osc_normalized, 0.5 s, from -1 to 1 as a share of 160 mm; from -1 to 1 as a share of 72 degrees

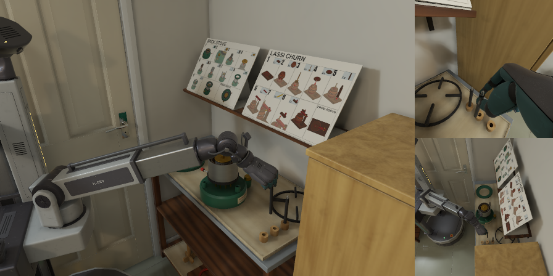R 786 -300 220, 39 23 -89, 55 -83 3, 0, tips 15 40 121, 16 61 122, 7 32 71, -8 28 64, -17 31 57. Base. Camera 291 -1097 845, 28 86 -43, 95 -33 -3

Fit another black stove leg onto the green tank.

[-0.063, 0.263, 0.105, 0.002, 0.005, 0.228, 1.00, 0.000, 0.000, 0.000, 0.000, 0.000, 0.000, 0.000, 0.000, 0.000, 0.000, 0.000, 0.000, 0.000, 0.000, 0.000, 0.000, 0.000, 0.000]
